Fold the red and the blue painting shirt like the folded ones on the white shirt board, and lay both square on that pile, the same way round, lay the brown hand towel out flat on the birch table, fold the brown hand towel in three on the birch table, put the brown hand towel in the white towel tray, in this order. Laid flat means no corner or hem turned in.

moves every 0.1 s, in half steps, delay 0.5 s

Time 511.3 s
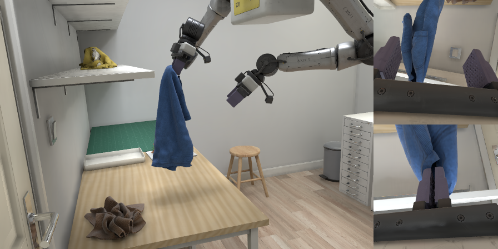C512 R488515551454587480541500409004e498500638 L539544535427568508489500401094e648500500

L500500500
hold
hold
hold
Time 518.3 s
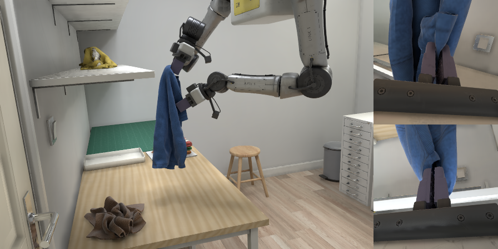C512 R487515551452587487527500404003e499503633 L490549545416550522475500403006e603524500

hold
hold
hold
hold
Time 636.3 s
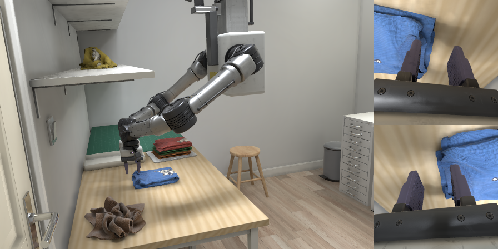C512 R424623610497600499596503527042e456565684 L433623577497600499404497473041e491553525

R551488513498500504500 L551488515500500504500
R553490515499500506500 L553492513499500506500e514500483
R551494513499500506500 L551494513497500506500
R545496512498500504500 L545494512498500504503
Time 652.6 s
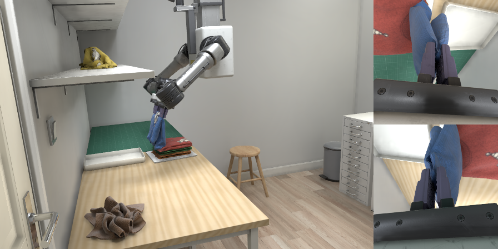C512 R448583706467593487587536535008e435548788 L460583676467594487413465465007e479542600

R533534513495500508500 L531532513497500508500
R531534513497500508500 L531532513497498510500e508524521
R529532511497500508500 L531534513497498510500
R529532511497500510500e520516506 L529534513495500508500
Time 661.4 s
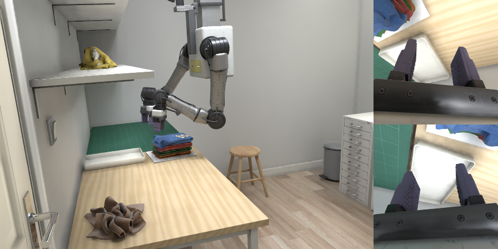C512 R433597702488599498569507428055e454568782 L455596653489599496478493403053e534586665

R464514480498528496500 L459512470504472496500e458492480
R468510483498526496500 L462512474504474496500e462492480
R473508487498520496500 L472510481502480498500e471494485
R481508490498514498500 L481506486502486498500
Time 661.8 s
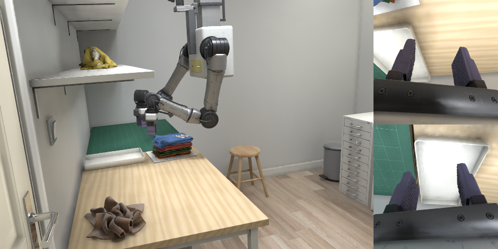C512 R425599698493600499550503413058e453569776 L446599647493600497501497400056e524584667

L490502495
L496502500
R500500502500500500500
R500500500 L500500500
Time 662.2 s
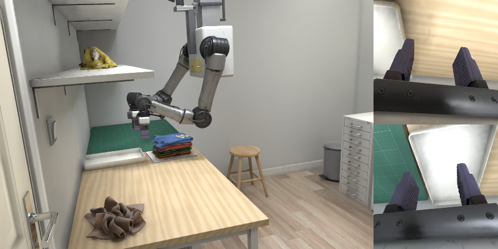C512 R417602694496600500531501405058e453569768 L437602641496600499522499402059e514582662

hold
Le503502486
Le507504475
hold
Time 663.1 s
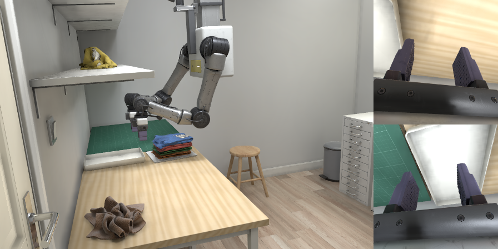C512 R415603693497600499526500404058e453569766 L435603639497600499526500403059e512582659

B500506500
B500513500
B500521500
B500529500
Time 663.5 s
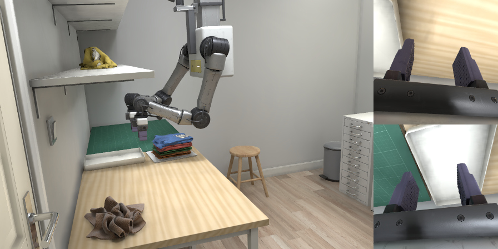C512 R415603693497600499526500404058e453569766 L435603639497600499526500403059e512582658

B501536500
B501542500
B500547500
B500552500
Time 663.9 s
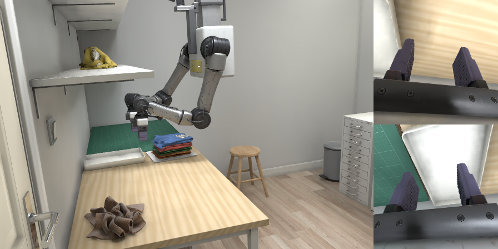C512 R416603690497600499526500404058e453569764 L436603636497600499526500403059e513582656

B500557500
B501562500
B501565500
B500567501
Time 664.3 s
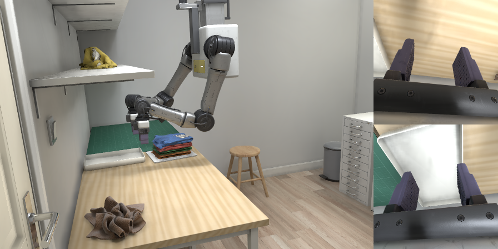C512 R420603674497600499526500404058e457569749 L440603620497600499526500403059e516582641

B500569501
B501570500
B501571500
B501570500
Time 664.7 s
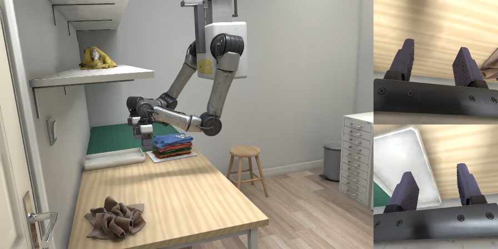C512 R428603649497600499526500404058e464569725 L447603595497600499526500403059e523582617

B501569500
B500567500
B500564500
B501560500
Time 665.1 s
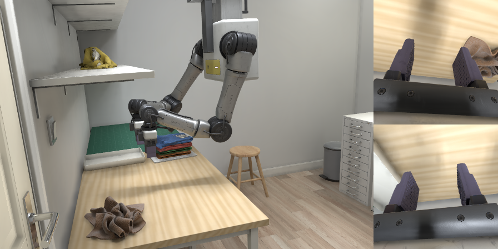C512 R436603619497600499527500404058e472569696 L456603565497600499526500404059e531582588

B501556500
B500551500
B500545500
B501539500
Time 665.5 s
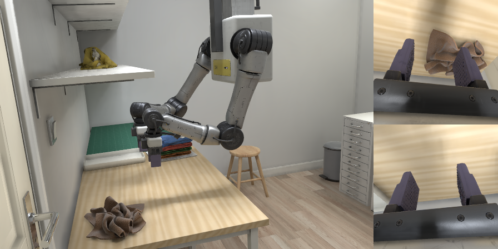C512 R444603589497600499527500404058e480569666 L464603536497600499526500404059e540582558

B501533500
B500526500
B500519500
B500512500
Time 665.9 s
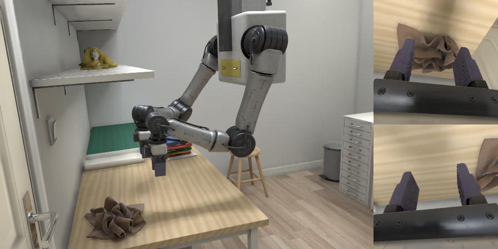C512 R450603566497600499527500404058e487569642 L470603512497600499526500404059e546582534

hold
hold
hold
R498502498500494500500 L500500498500504500500 B500501500
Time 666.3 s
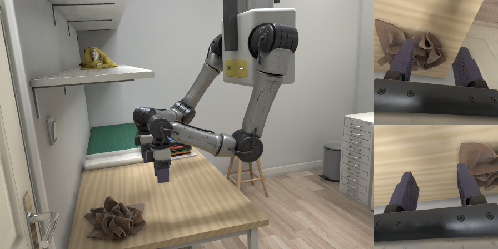C512 R454603553497600499527500404058e491569627 L474603499497600499526500404059e550582519

R499506490500488500500 L501502494500510500500
R497510486500484502500 L501504492498516500500
R497514488502478502497 L498504496498520502497
R495516485502474502500 L496504496500524502500
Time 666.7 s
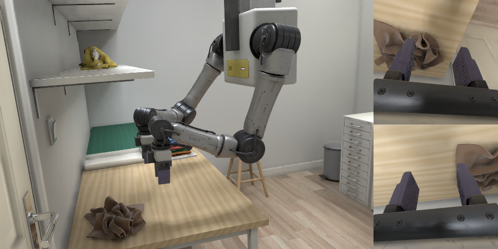C512 R454603552497600499527500404058e491569624 L474603498497600499526500404059e551582517

R496518482500472500500 L497506492498526500500
R496518480500470500500 L497506490498526500500
R496518483502470502496 L499506492498526502496
R496518483502470502500 L497506494500526502500
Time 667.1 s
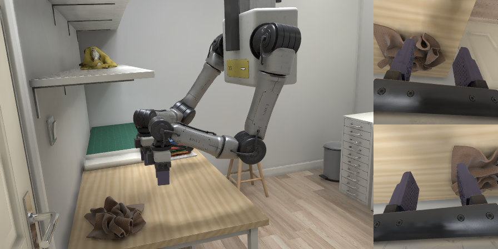C512 R454605549496600499536500407058e491569623 L474603496497600499518499402059e551583514

R496518483500470502500 L497506492500526500500
R494518483500470502500 L495506491498526500500
R496520483502470502496 L495506493498526502497
R497520486502472502500 L497506494498526502500
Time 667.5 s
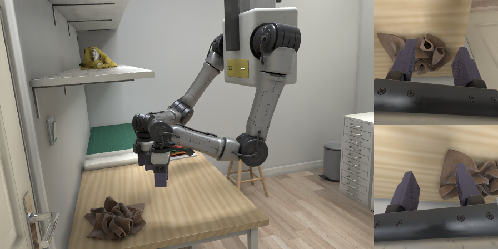C512 R453608545496600499556502417052e488567621 L474604495496600498498498400055e552583509

R497518486500472502500 L497506494498528500500
R493518485500470502500 L495506493498528500500
R493520485502470500496 L492506495500526502500
R495520485502472500500 L492506495500526502500
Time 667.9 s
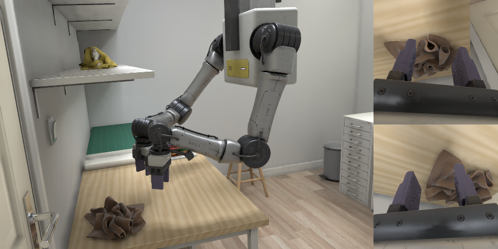C512 R452613542494600499573503432048e486565618 L473606493495600498478497403052e553583504

R497518486502472502500 L492506495498528500496
R495518485502472502500 L493506493498530500500
R493518485502472502500 L490506495498530502495
R495516485502472500500 L491506493498528502500
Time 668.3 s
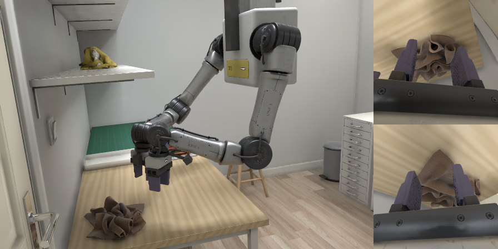C512 R451617539493600498587505450044e485564615 L472607492494600498458496409052e553582498

R495516485502474500497 L490506495498530500500
R493518485502474502500 L488506495498530500500
R495520487502472502500 L488506495496530500500
R497522490502472502500 L490506495498530500500
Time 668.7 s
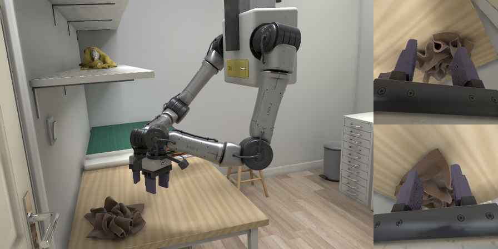C512 R450621535493600499595506470043e484562611 L470609490493600498439494421051e553582493

R497524492502474502500 L490506495498528502497
R498528496502478500500 L490506495498528502500
R498532498502482500500 L492506497498530500496
R500540498502488500500 L494506499498528500500
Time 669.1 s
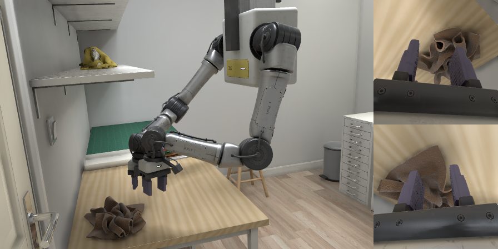C512 R448625532492600499599508491040e483561607 L468610489492600498423493437047e551580488

R500544500 L494506499498524500500
R502540502 L496504498498518500500e496498496
R500530500 L496504500498512500500
R500516500 L498502502500506500500
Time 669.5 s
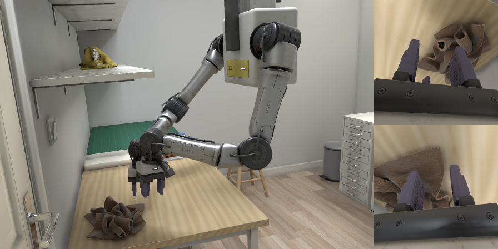C512 R448631531492600499599508510040e483560603 L465611488492600498411492456043e550578483

L500500500
hold
hold
hold
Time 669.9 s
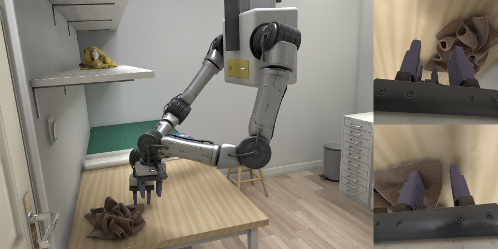C512 R448640531492600499599508513040e486561598 L464612488491600498405491471043e549577481

R500502500
R500504500
R500504500
R500504500
R500506500
R500506500500500502494
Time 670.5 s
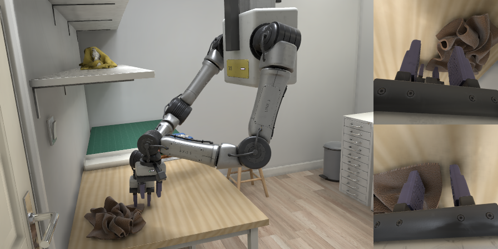C512 R448641531492600499599508513040e487561597 L464613488491600498404491473043e549577481

R498506500
R494504499500500502488
R492502497500500504500
R494502497500500504491
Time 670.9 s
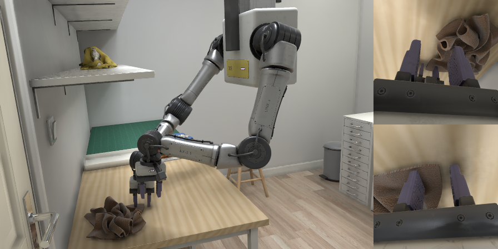C512 R448642531492600499599508513040e487561596 L464613488491600498404491473043e549577481

R496504500500500504500
R496504502500500504493
R494504499500500504500
R494504499500500504494
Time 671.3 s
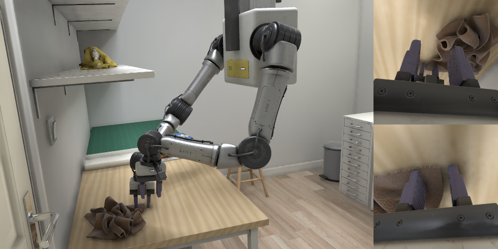C512 R447643531491600499599509513032e488561595 L464613488491600498404491473043e549577481

R494504499500500504500
R496506500500500504496
R494504501500502504500
R496504502500500504500
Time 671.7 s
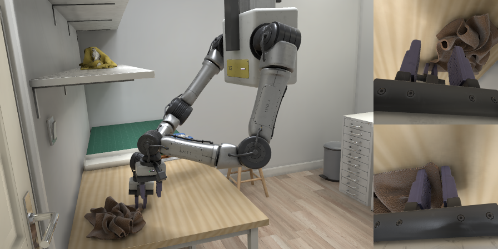C512 R446643530487599498598513513017e488561595 L464613488491600498404491473043e549577481

R496504502500500504500
R494504501500500504500
hold
hold
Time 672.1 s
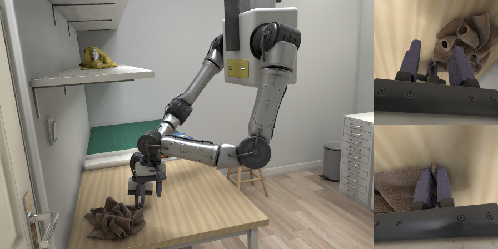C512 R444643530484599498598516513007e488561595 L464613488491600498404491473043e549577481

R500506502
hold
hold
R500504502
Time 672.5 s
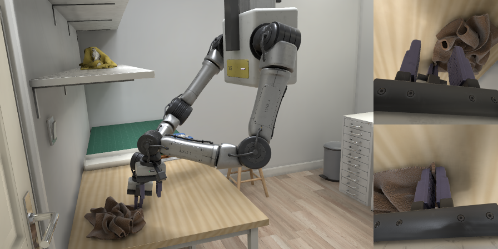C512 R443643530481598497597519513007e487561595 L464613488491600498404491473043e549577481

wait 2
R499496506500500504500
R501490512499498506500
R502484520499496510495
R501480526499496514500
R503484532499496512500
R502490538499496508500
R502492542497498508500
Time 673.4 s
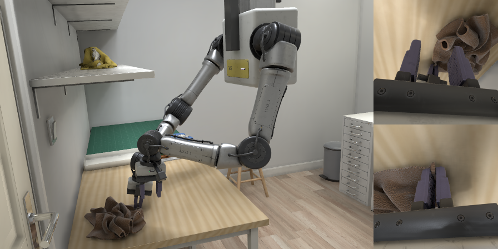C512 R443643530480598497597520513006e487561596 L464613488491600498404491473043e549577481

R500494546497498508500
R499496548499498508500
R497498548499496508500
R500498546499496506500
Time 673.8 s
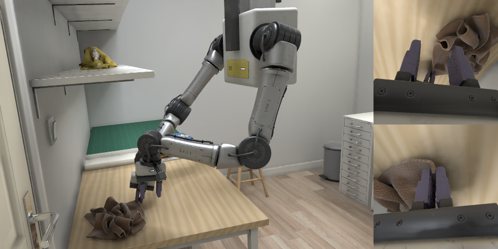C512 R444639536472596496595529516006e486563607 L464613488491600498404491473043e549577481

R500500546499498506500
R500500546499498506500
R500500544500498504500
R500500544500498504500
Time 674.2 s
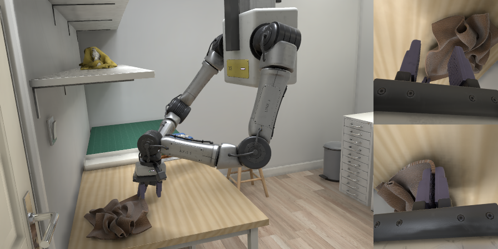C512 R444638546466594494592534517004e485564620 L464613488491600498404491473043e549577481

R498502544498496504500
R498502542498496504500
R498502538500498504500
R499502528e498492524
